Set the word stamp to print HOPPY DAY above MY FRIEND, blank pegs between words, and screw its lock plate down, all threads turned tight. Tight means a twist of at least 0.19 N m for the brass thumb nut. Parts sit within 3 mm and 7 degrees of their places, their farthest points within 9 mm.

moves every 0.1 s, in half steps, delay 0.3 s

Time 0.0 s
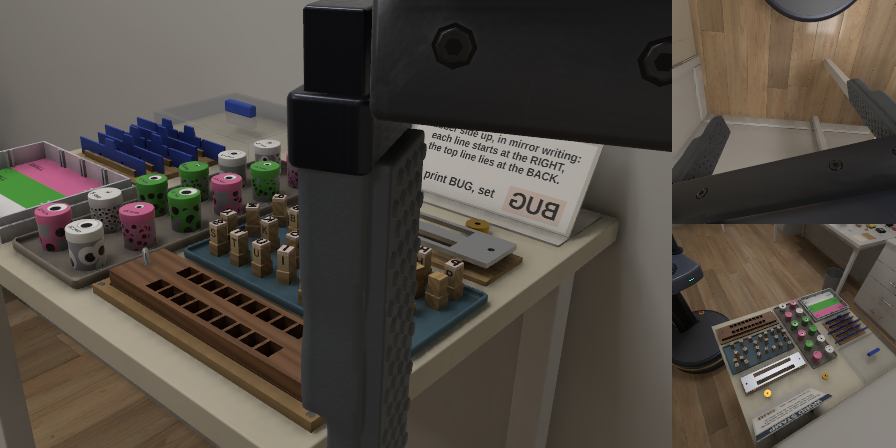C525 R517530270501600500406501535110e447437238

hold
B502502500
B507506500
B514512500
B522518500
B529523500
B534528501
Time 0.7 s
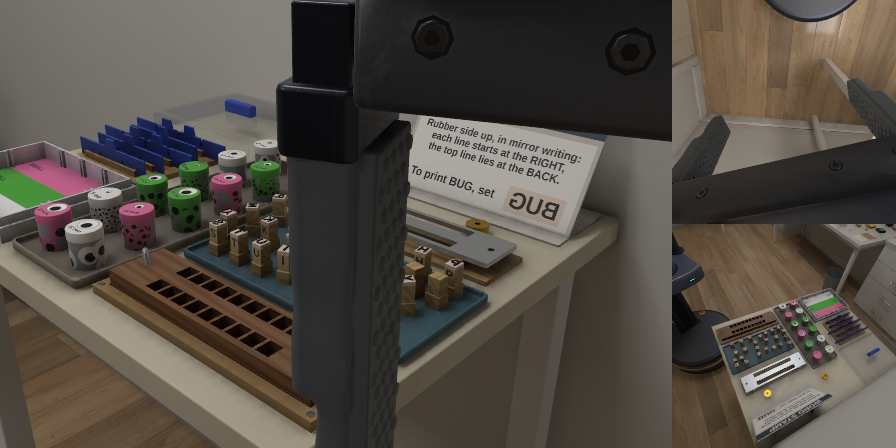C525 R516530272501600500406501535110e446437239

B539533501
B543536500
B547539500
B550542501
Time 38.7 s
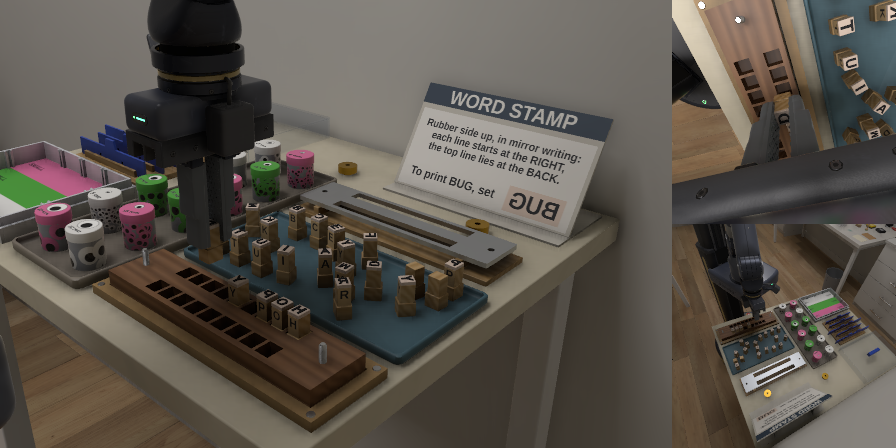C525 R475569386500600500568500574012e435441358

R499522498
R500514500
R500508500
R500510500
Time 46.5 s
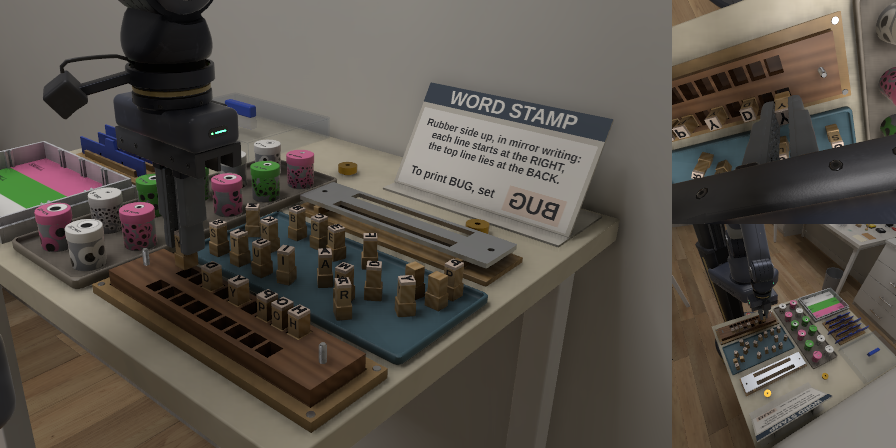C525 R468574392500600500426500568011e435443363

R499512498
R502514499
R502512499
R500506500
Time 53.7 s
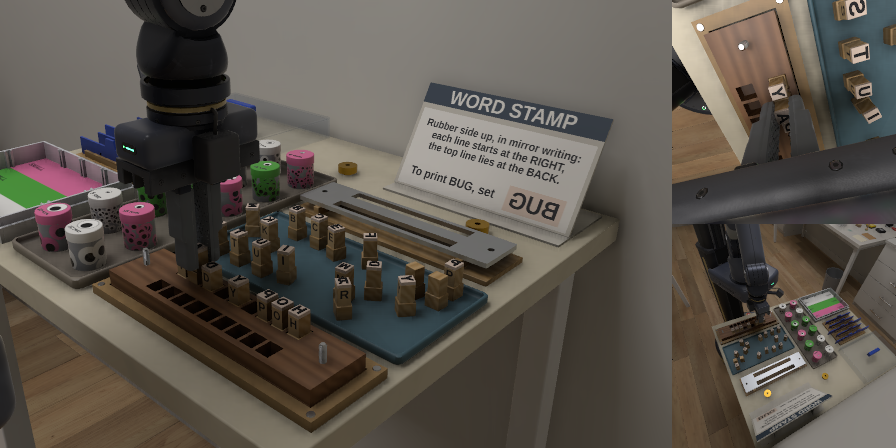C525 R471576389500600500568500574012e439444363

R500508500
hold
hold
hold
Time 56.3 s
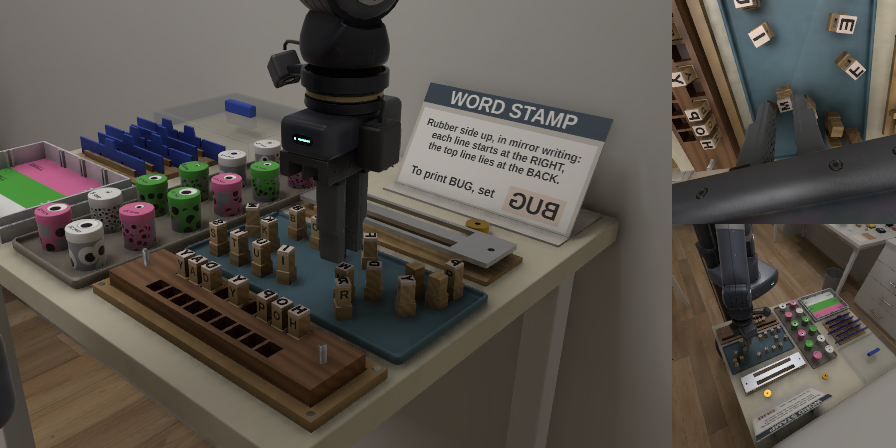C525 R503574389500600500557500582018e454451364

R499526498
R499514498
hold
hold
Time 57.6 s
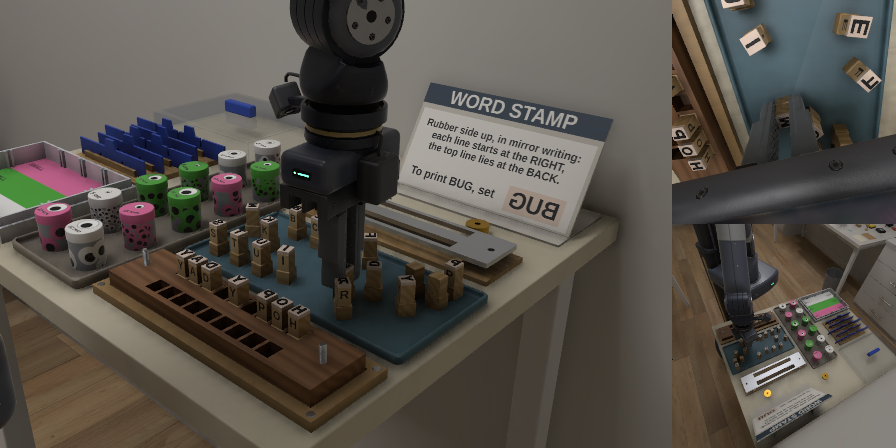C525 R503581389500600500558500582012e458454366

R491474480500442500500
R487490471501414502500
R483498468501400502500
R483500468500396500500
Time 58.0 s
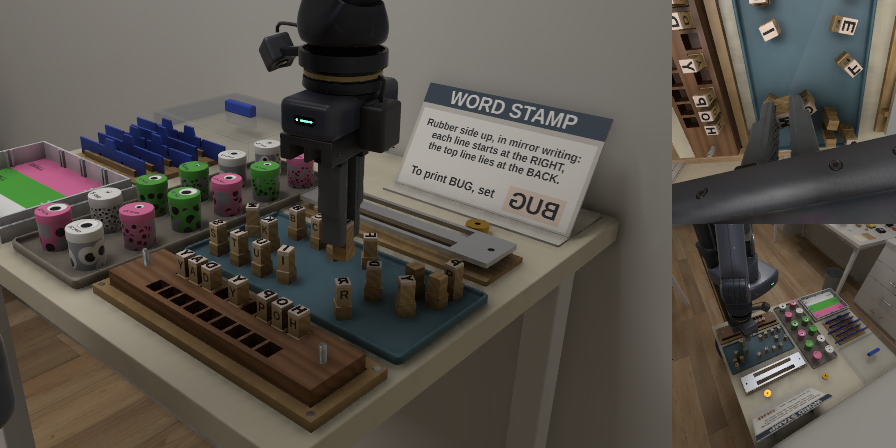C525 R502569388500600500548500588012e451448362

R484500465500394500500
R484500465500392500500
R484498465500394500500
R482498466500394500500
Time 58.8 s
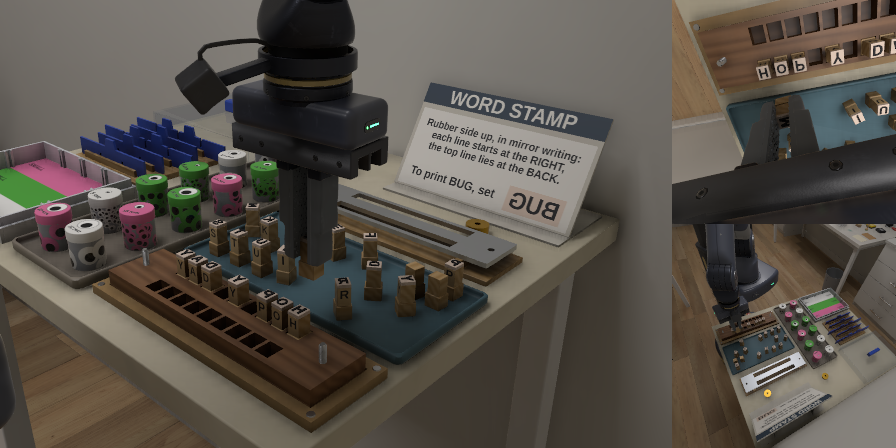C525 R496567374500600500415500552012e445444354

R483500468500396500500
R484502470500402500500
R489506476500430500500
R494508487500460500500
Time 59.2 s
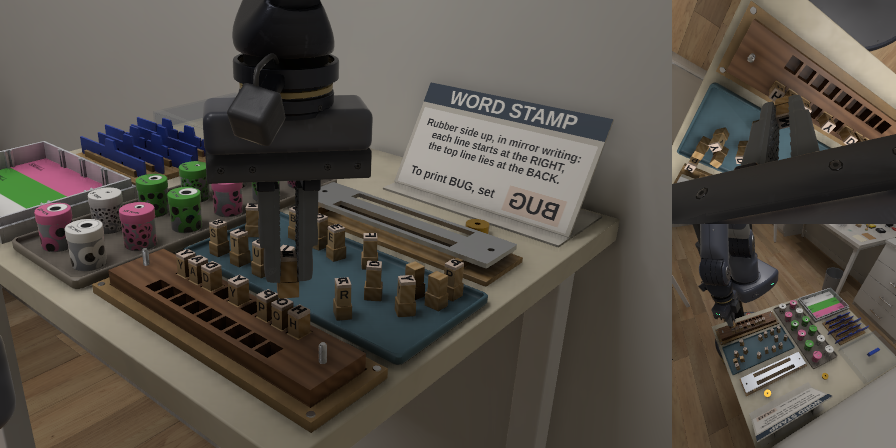C525 R492568367500600500403500475012e442443351

R497506495500480500500
hold
hold
R499502498500500500500
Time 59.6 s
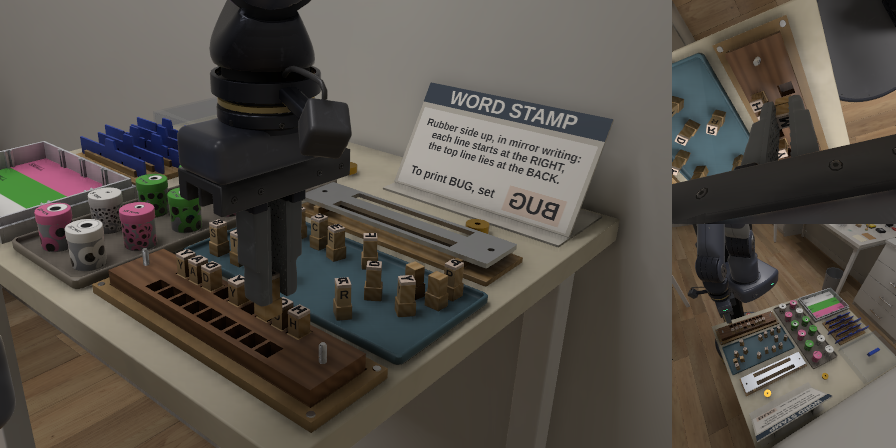C525 R490569362500600500430500429012e441442349

R501508497500498500500
R501516497
R499524498
R500524500
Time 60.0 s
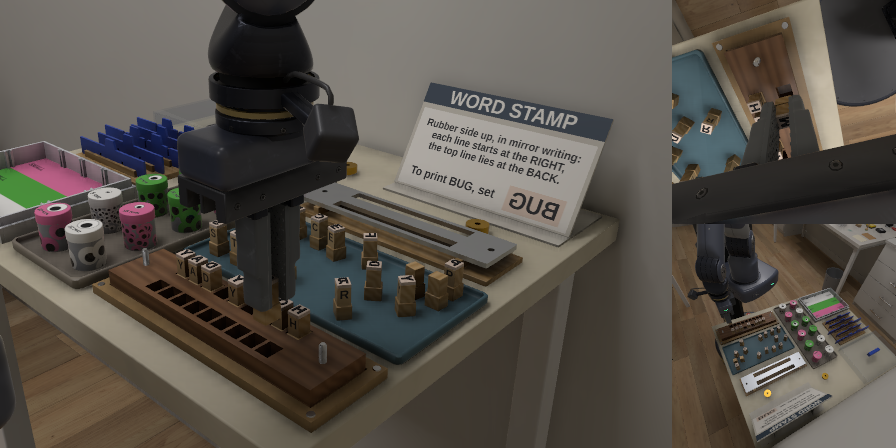C525 R490569361500600500433500426012e442442349

R500518500
R500512500
R498510501
R500510500
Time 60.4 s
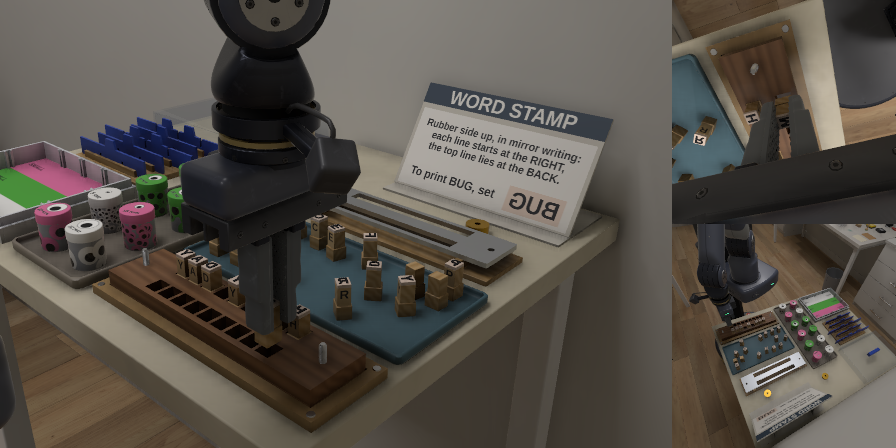C525 R490574361500600500433500426012e446444350

R499512498
R499514498
R500514500
R498508501
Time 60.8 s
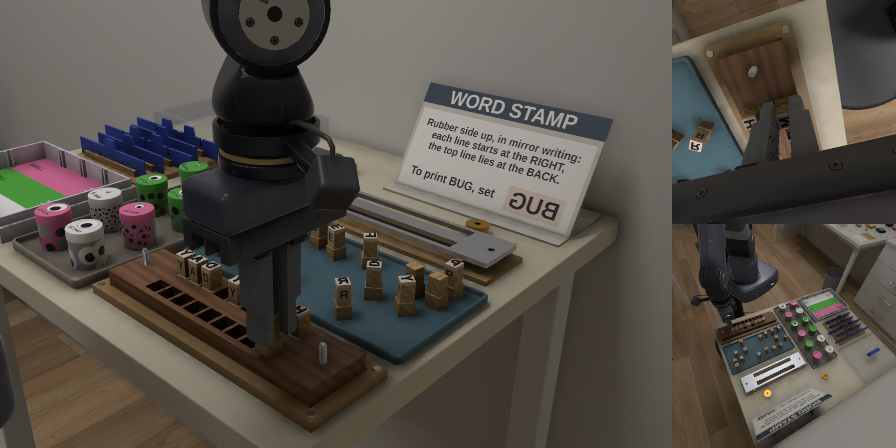C525 R490577361500600500433500426012e448445351

hold
hold
hold
R500500500500500500506
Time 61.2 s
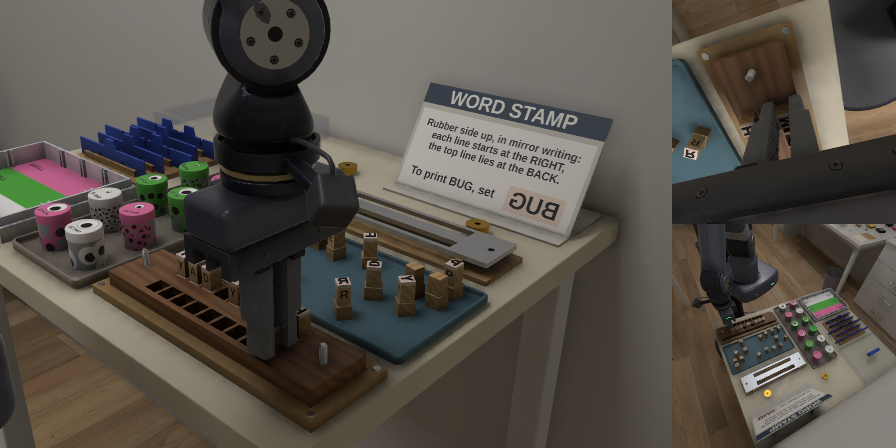C525 R490579361500600500433500426012e451446351

hold
hold
hold
R500486500
R500464500
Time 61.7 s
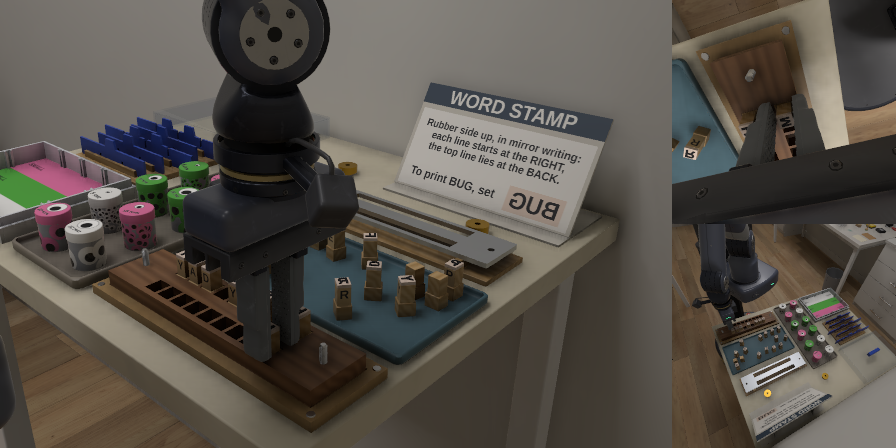C525 R490579361500600500433500426018e451446351

R504458505
R513468514500502500500
R532482531500506500500
R554492554500512500500
R570500571500514500500
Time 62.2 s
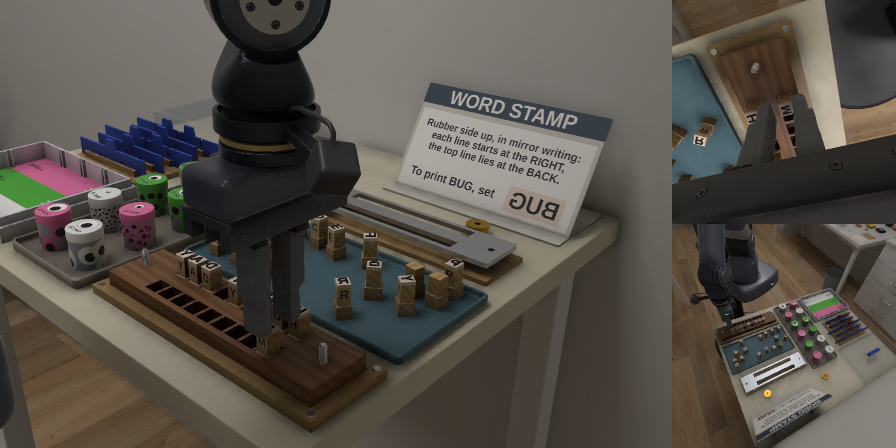C525 R490573361500600500433500426018e445444350

R575502576500514500500
R575502576502514499500
R575502576502514499500
R562506562500512500500
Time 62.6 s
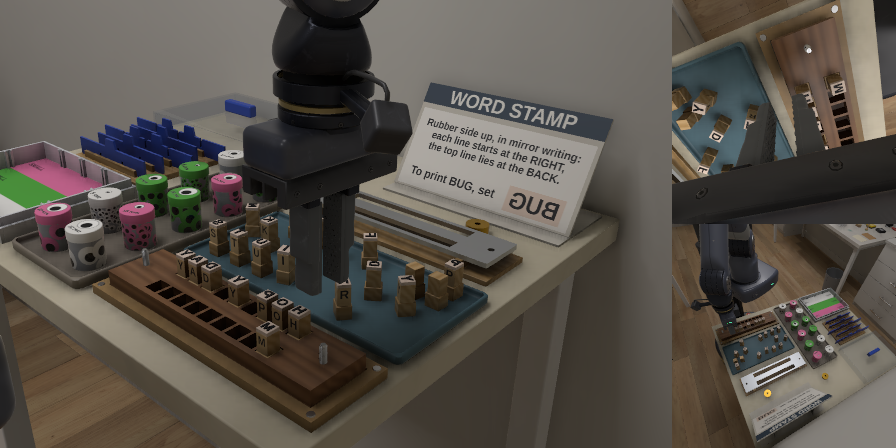C525 R501571372500600499428500431018e451447355

R540512539500508500500
R520512519502504499500
R505506506
hold
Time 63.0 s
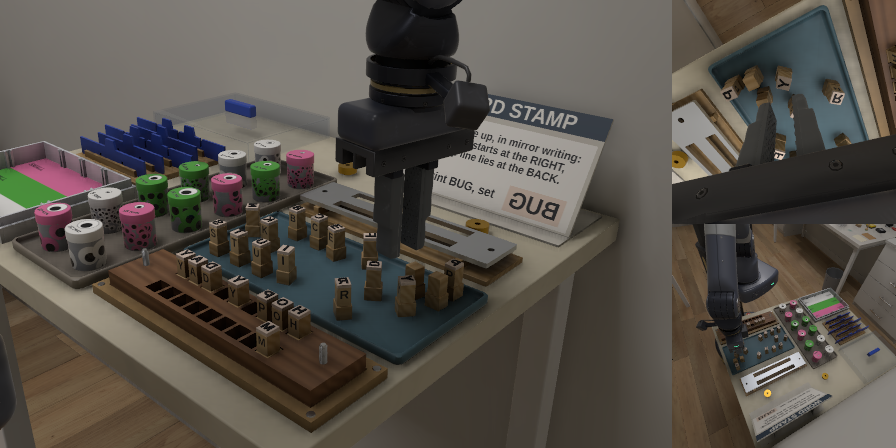C525 R517572388500600499421499439018e461455364

hold
hold
R500514500
R500530500
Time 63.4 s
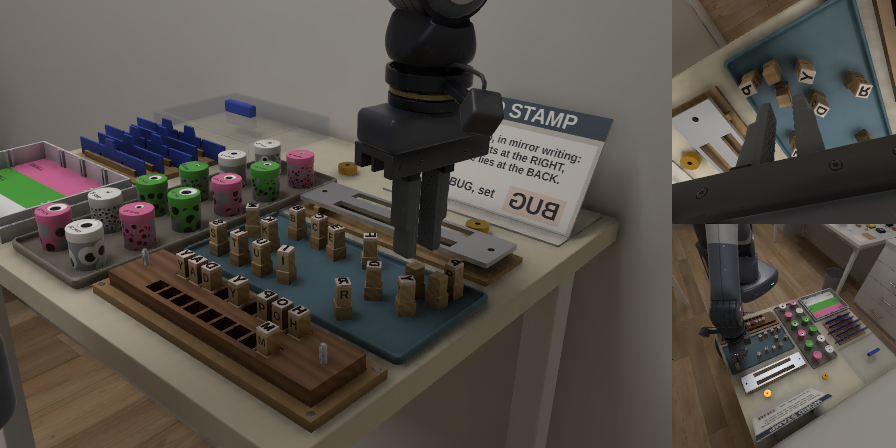C525 R519574391500600500420500440018e463457365

R498532501
R497526499
R499514498
R499504498
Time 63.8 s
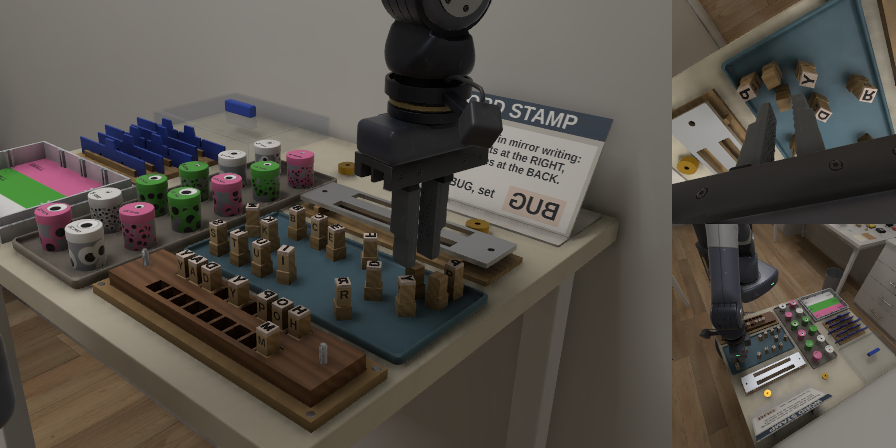C525 R519577391500600500420500440018e465458366

hold
hold
R500498500500500500491
hold
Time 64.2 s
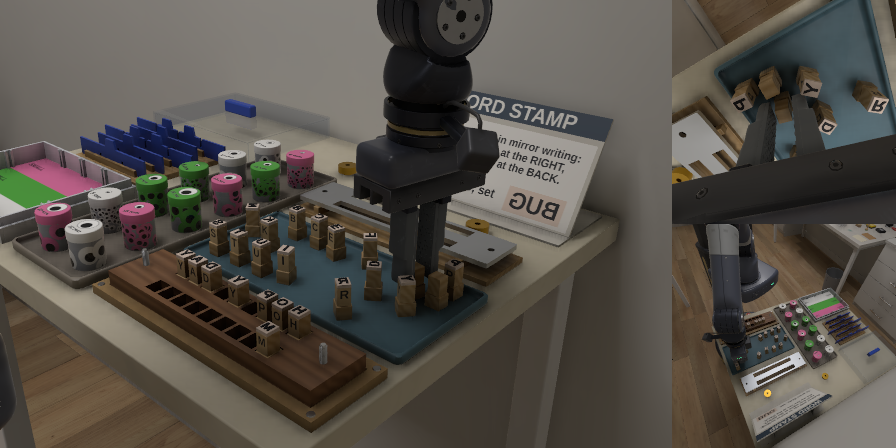C525 R519581391500600500420500440018e467460367

hold
hold
R497494499
R497470499
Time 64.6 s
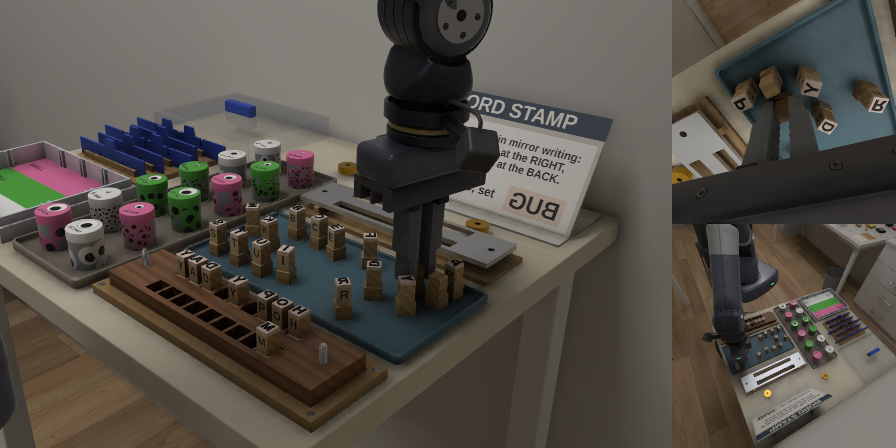C525 R519581391500600500420500440011e467460367

R497444499500502500500
R488442492500512500500
R472454482500528500500
R447472465500558500500
R422490450500586500500
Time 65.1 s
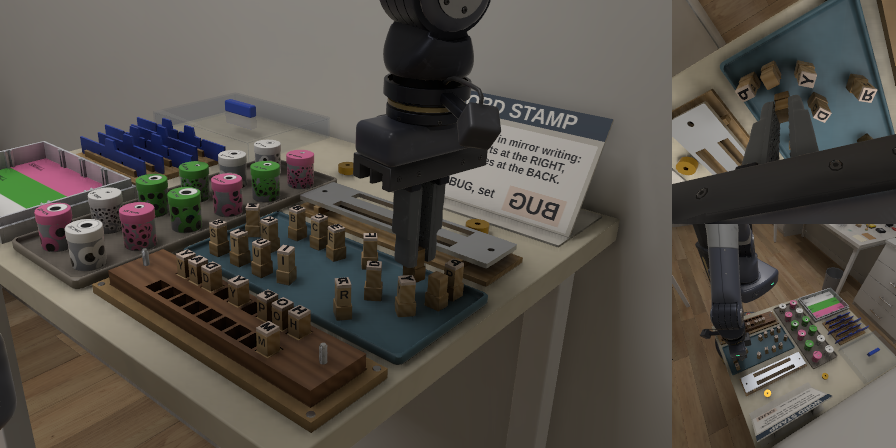C525 R519574391500600500419500441011e463457365

R407498442498600501500
R404498441498602501500
R404498441498602501500
R413500445498594501500
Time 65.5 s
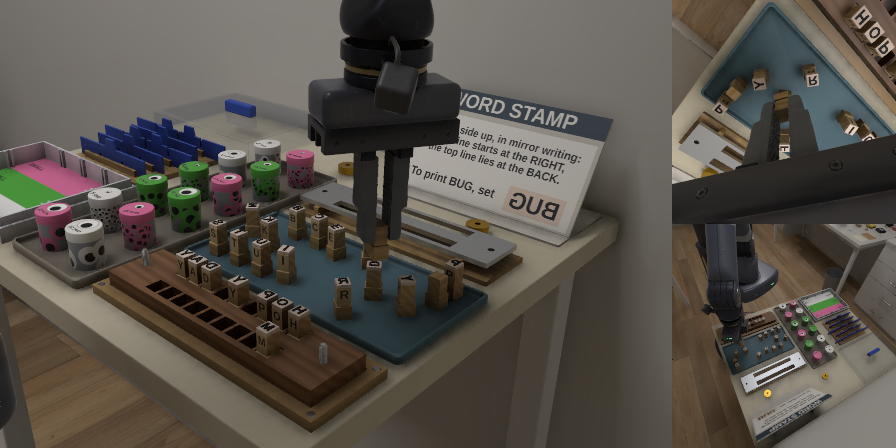C525 R508568384500600500402500479011e453449360

R438506460500570500500
R460510476500542500500
R482506490499518503500
hold
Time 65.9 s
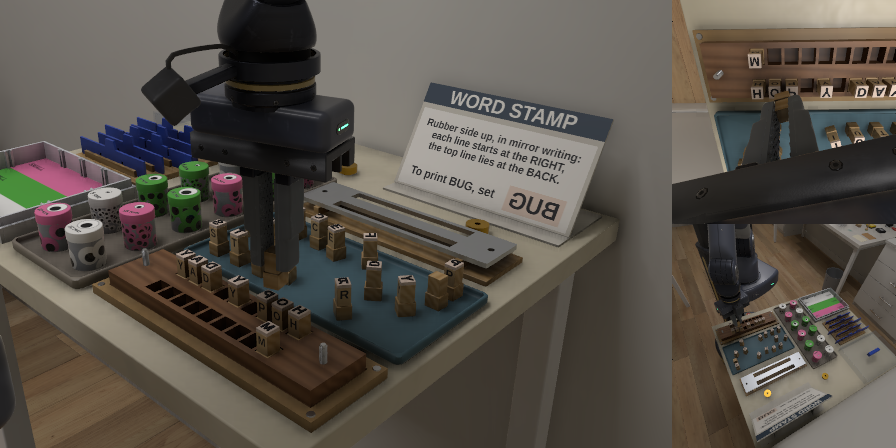C525 R487568371500600500414500552011e440442352

R502500499500500500500
hold
hold
hold
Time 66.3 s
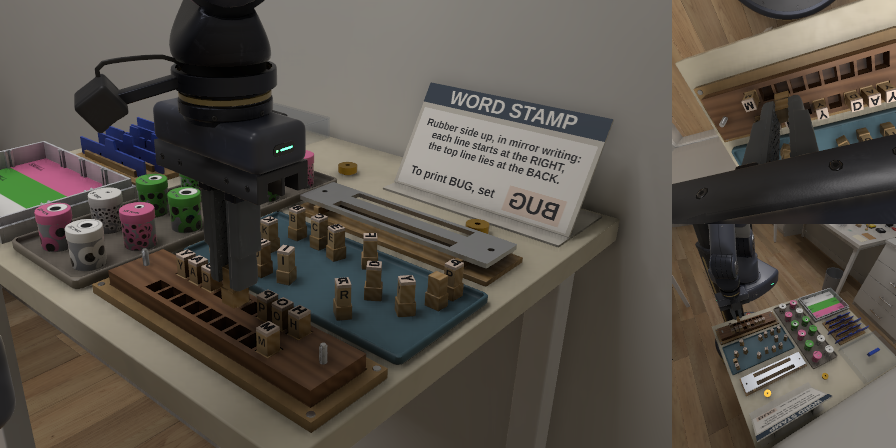C525 R482569368500600500426500568011e437441351

hold
hold
R500500500
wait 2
R500514500
R501526497
R501526497
R499520498500502500500
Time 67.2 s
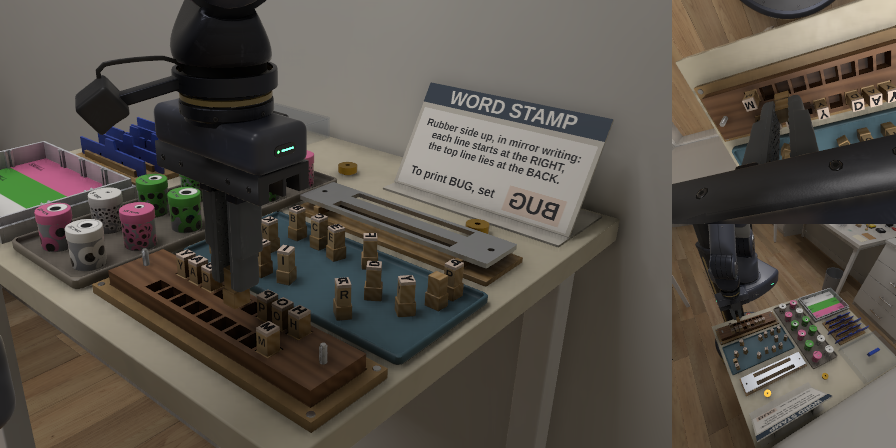C525 R482569368500600500426500567011e437441351

R499514498
R499510498
R500510500
R498512501
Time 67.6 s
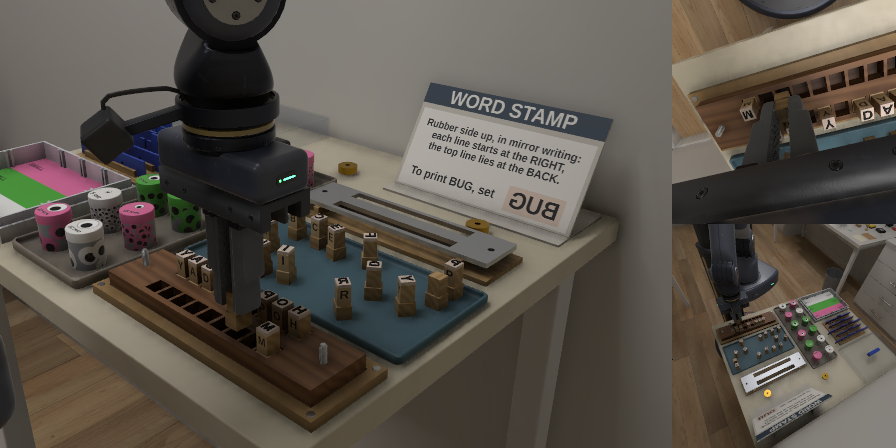C525 R483575368500600500426500568011e443443353

R500516500
R500512500
R500506500
hold
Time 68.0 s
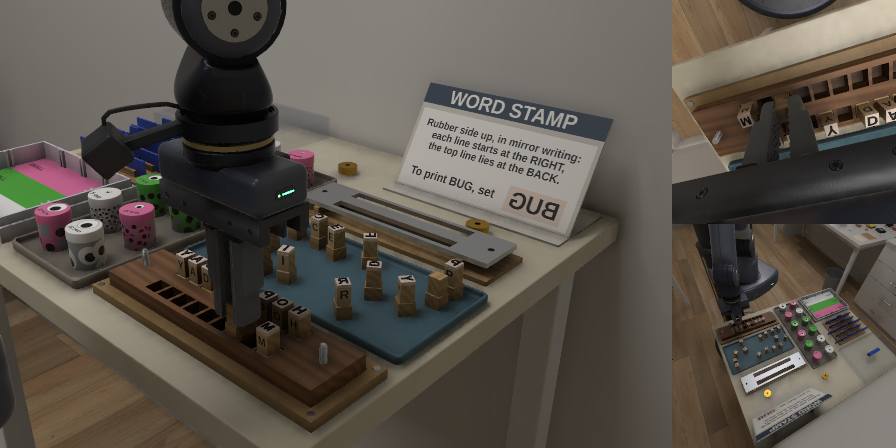C525 R482577368500600500427500568011e445444354

hold
R500500500500500500508
hold
hold
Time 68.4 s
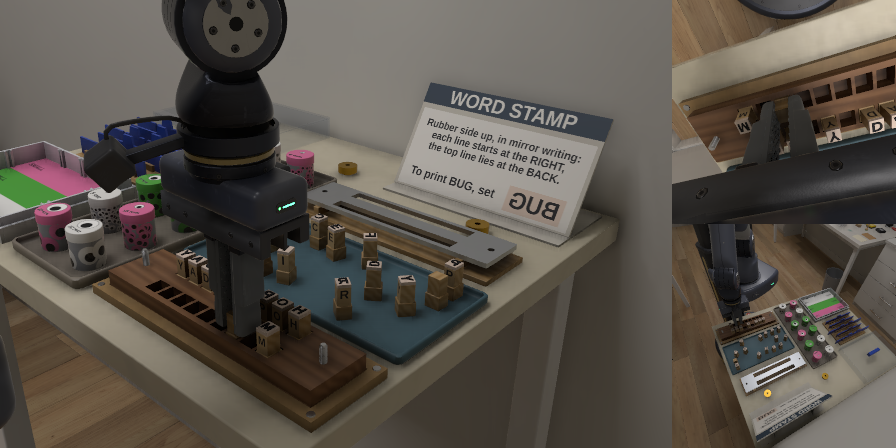C525 R483579368500600500427500568011e447445354

hold
R499496498
R499478498
R500460500
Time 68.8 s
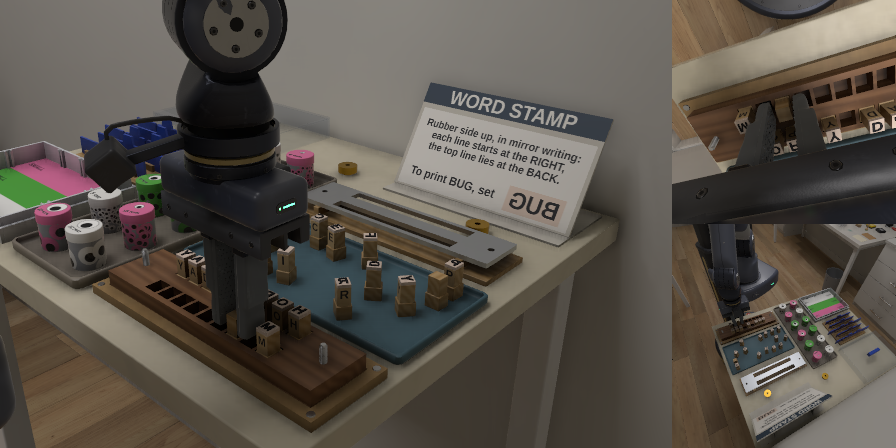C525 R483579368500600500427500568019e447445355

R509462505
R520476510
R547488520
R570496532
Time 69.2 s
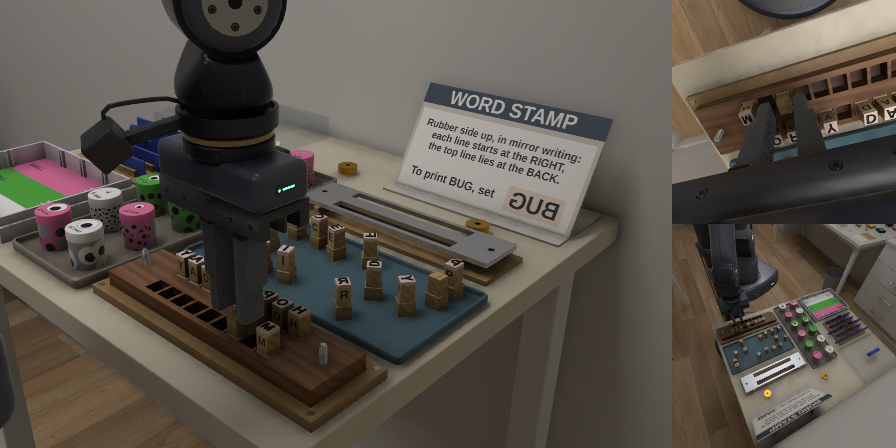C525 R483574368500600500427500568019e442443353

R584500538500502500500
R586502539
R586502539500502500500
R586500539
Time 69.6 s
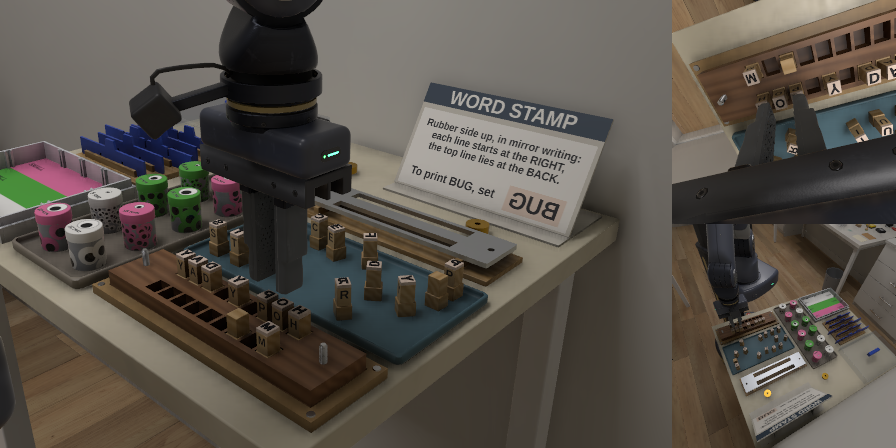C525 R492571372500600500427500568019e445444354

R584502538500502500500
R575506534
R553510524
R528512513
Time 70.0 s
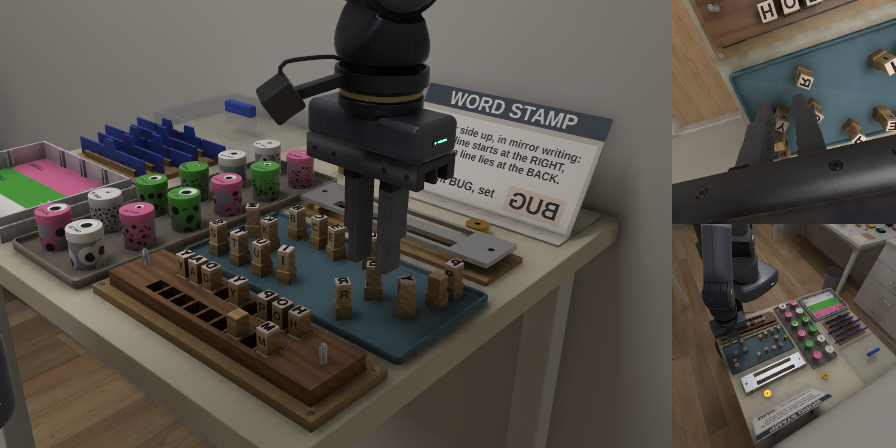C525 R512571381499600500428500569019e457451359

R511508504501502497500
hold
hold
hold
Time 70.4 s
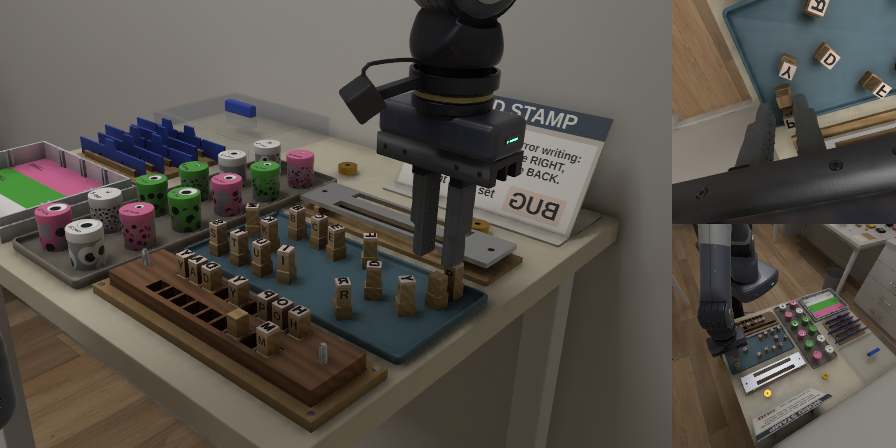C525 R524573386499600500428500570019e466458363

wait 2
R498498501
hold
R497498499
hold
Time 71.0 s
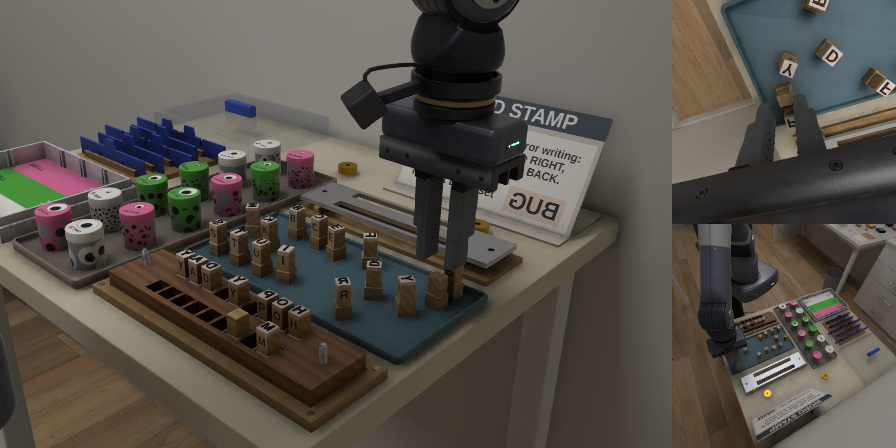C525 R524574386500600500429500570019e466458363

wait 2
R500514500
R499528498500498500500
R499532498
R497526499
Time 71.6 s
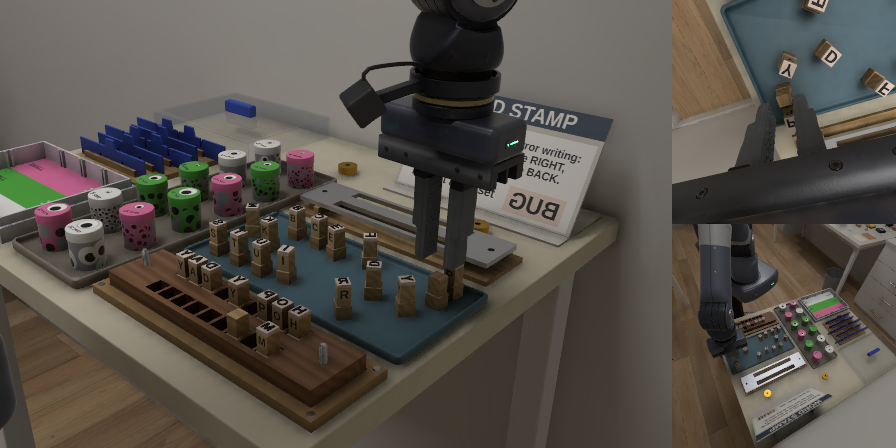C525 R524574386500600500429500570019e466458363

R498516501
hold
hold
R499498498
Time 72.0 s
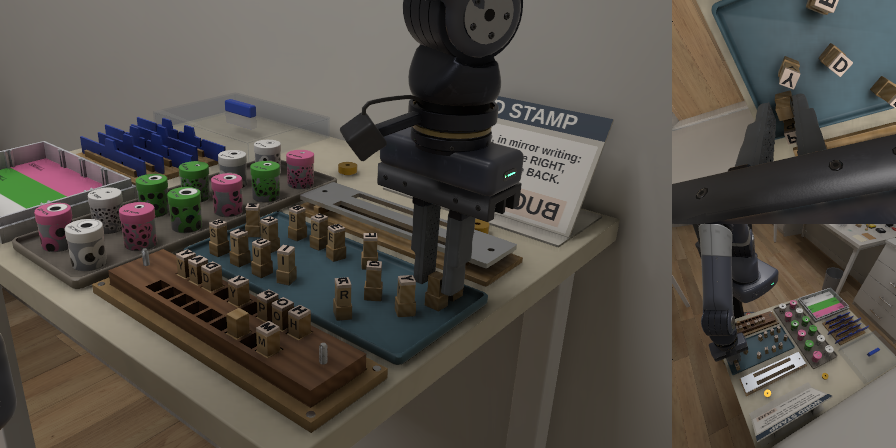C525 R524580386500600500428500570019e469461364

R499498498500500500490
hold
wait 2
R498494501
R498470501500500500497
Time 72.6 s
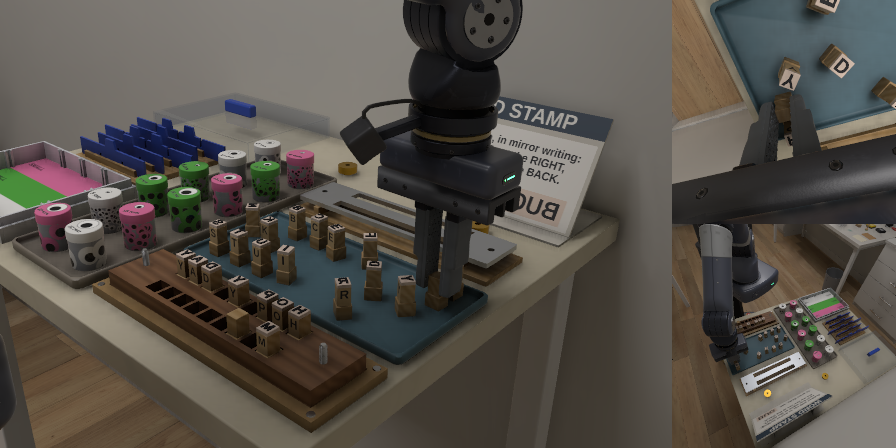C525 R524581386500600500428500570013e469461364

R497444499500502500497
R490442498500510500497
R476454496500522500497
R447474496500548500497
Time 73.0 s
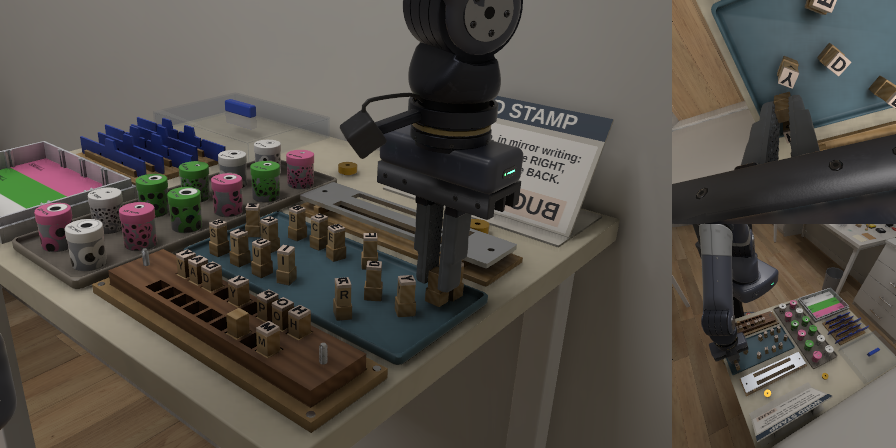C525 R524578386500600500428500570012e468460364

R422488494500574500497
R408496492500586500497
R404498492498592501497
R402498492498596501497
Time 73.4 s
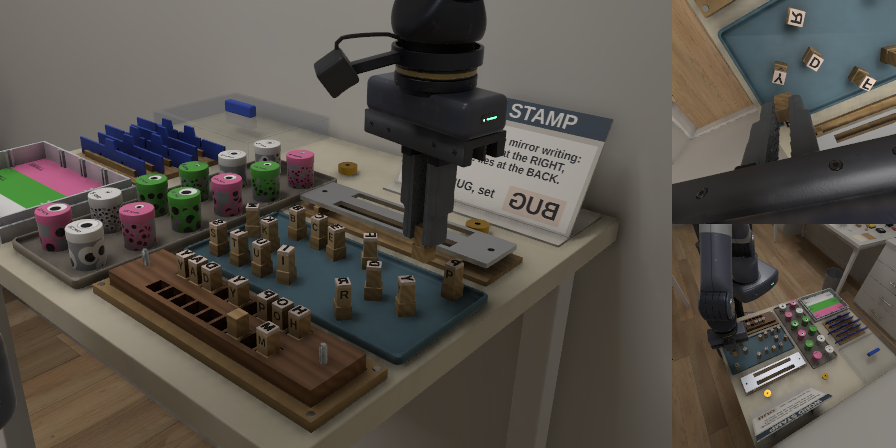C525 R518568386500600500444500583012e459453361

R402500492500594500497
R405500491500592500497
R417502492501584502497
R441506496501558502497
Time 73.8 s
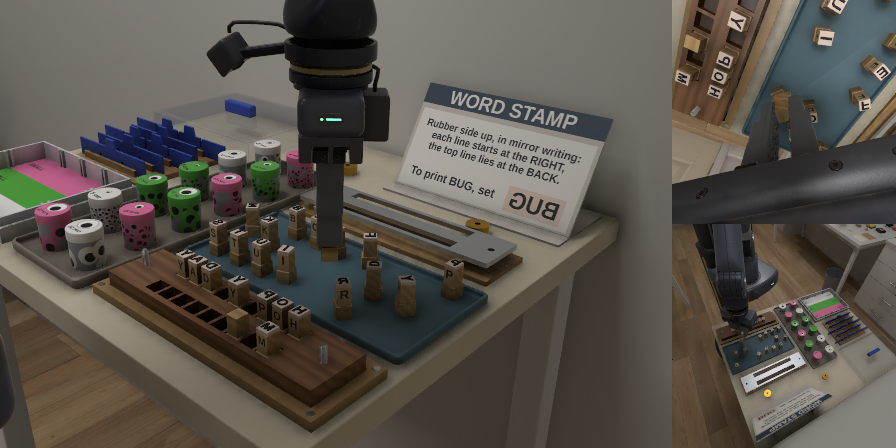C525 R497568384500600499509501600012e447446359

R468508497500532500497
R486506498500514500497
R496502500501504502497
R500498500501500502497
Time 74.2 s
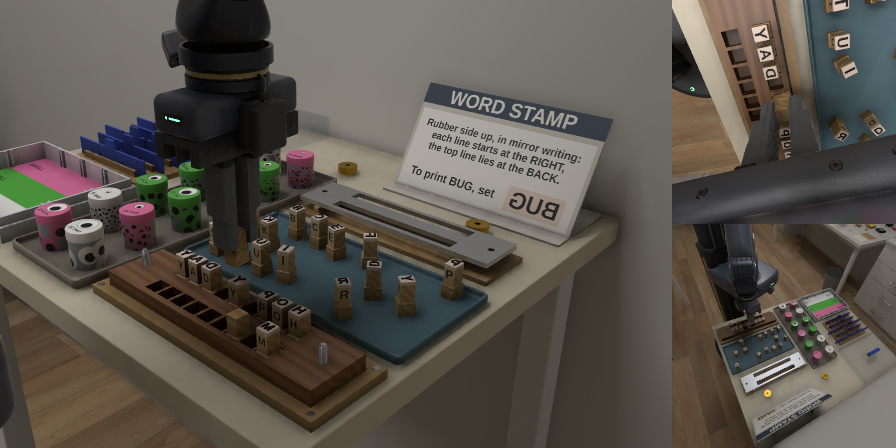C525 R480568383500600500563500578012e437442357

R502498499500500500497
R502500499500500500497
R500502500500500500497
R500514500500500500497
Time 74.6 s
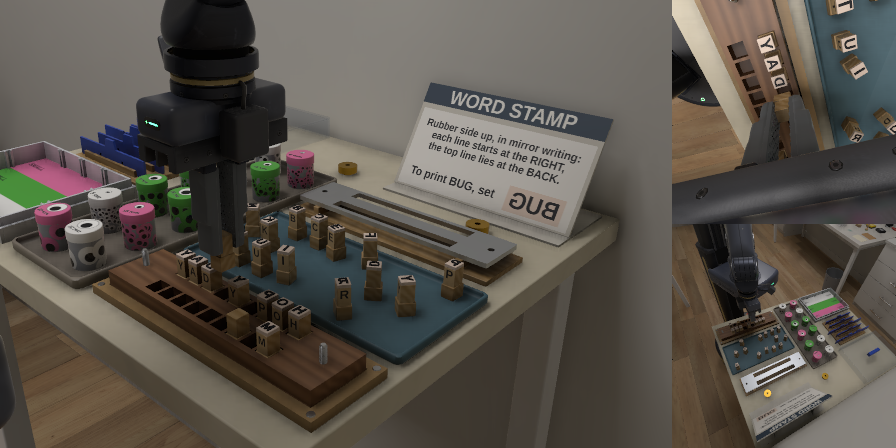C525 R478569383500600500568500574012e436442357

R499528498500498500497
R501528497500498500497
R501520497500500500497
R500512500500500500497
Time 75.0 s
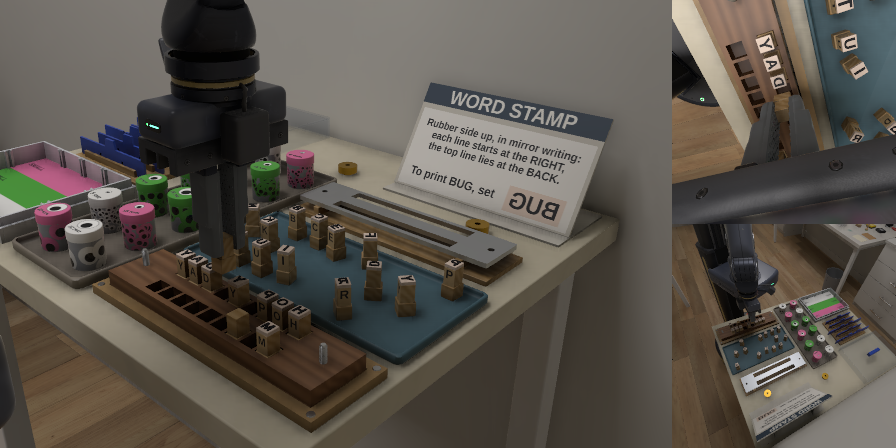C525 R478571383500600500568500573012e438442358

R500510500500500500497
R499510498500500500497
R499512498
R500514500
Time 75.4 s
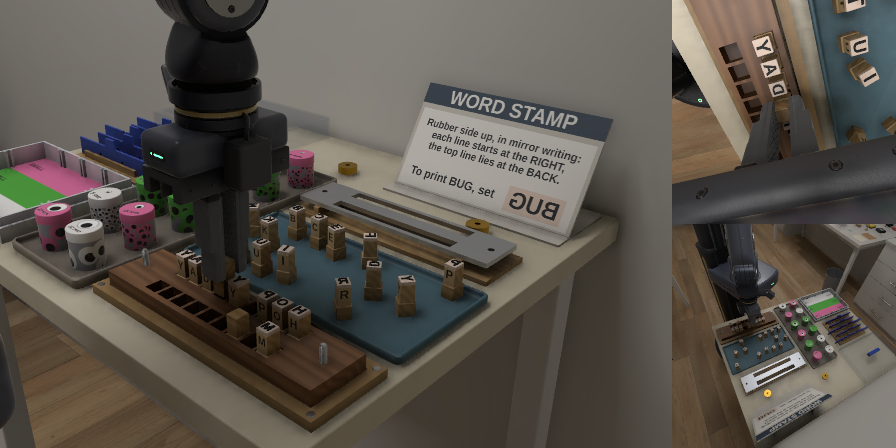C525 R478575383500600500567500574012e442444360

R500514500
hold
hold
hold
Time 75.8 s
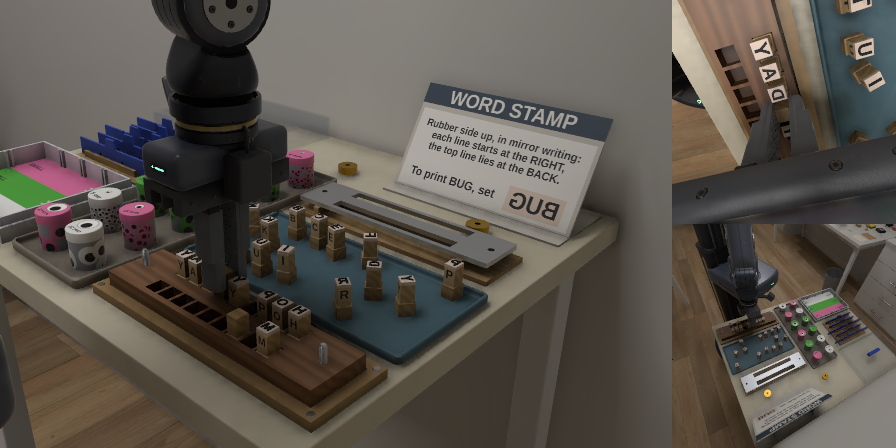C525 R478578383500600500567500574012e444445362

R499500498500500500510
R499500498500500500507
hold
hold
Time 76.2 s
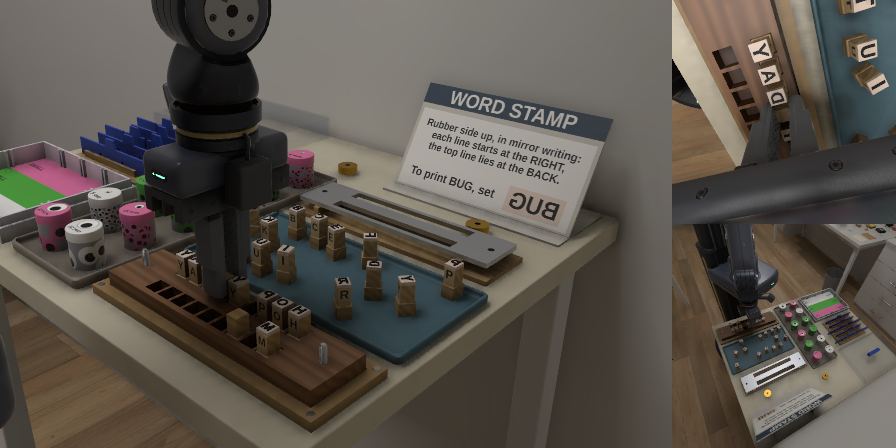C525 R478579383500600500567500574013e445446362

R500486500
R500464500
R505458502
R517468503
R543482507500502500500
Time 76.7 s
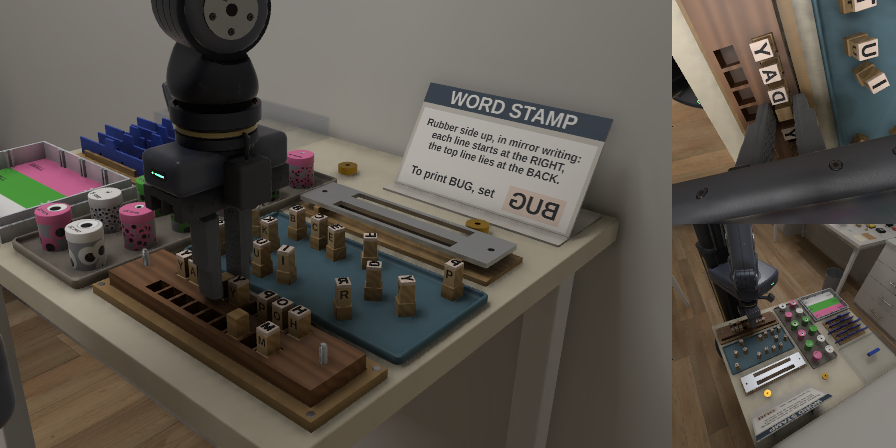C525 R478578383500600500567500574019e444445361

R571494511
R593500515500502500500
R602500515500504500500
R602500517
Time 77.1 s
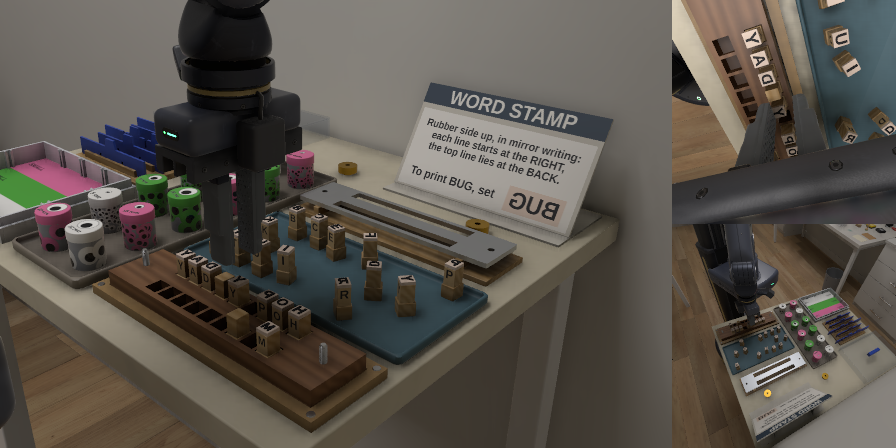C525 R482571383500600500568500574019e441443359

R602500517499502498500
R602502517499502498500
R598502517
R578506512502502499500
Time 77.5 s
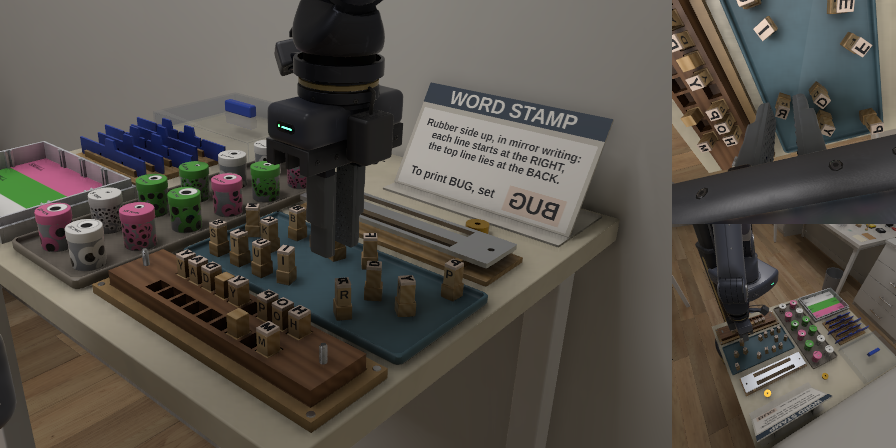C525 R504571387499600500569500572019e453450362

R550512508
R524512504
R507506501499500498500
hold
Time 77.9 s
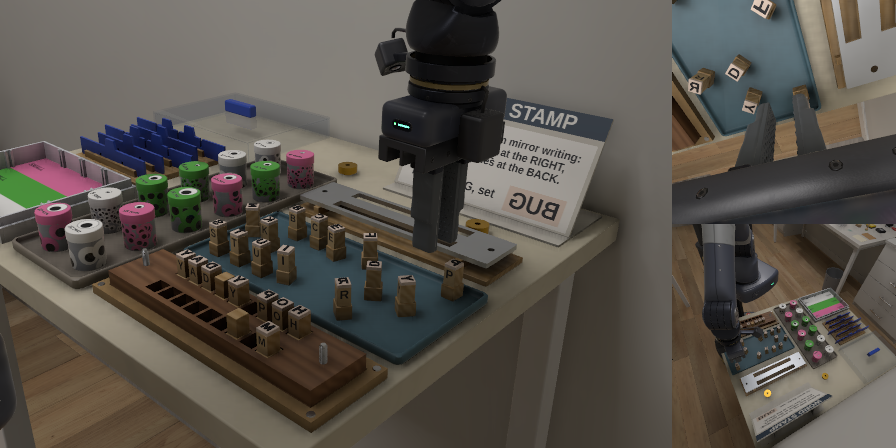C525 R525572390499600500570501571019e466458365

hold
hold
hold
R497514499
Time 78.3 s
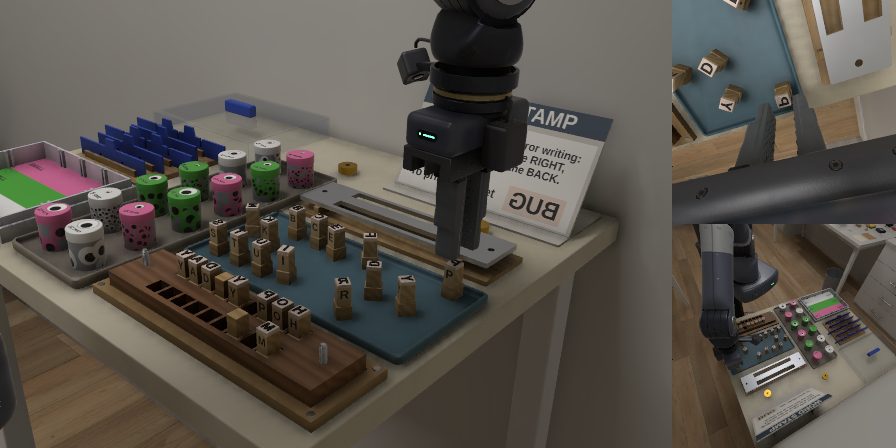C525 R528574391500600500571500571019e468461365

R497528499
R497532499
R497526499
R500514500
R500504500
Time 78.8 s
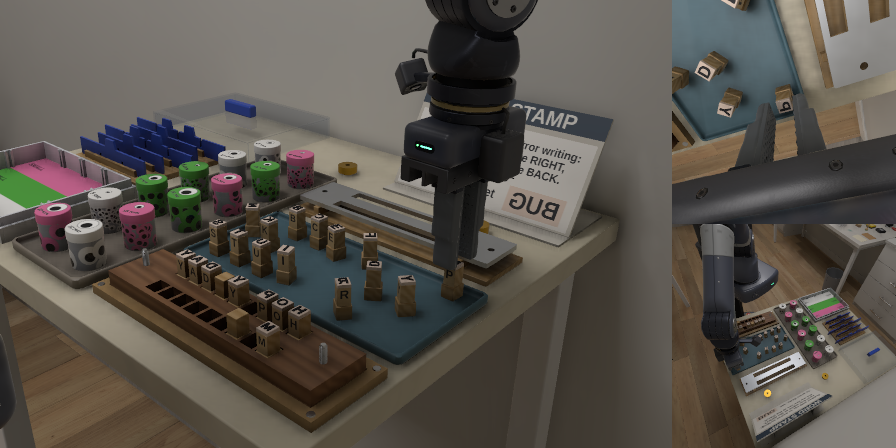C525 R528577390500600500571500571019e469462366

hold
hold
R497498499500500500490
hold
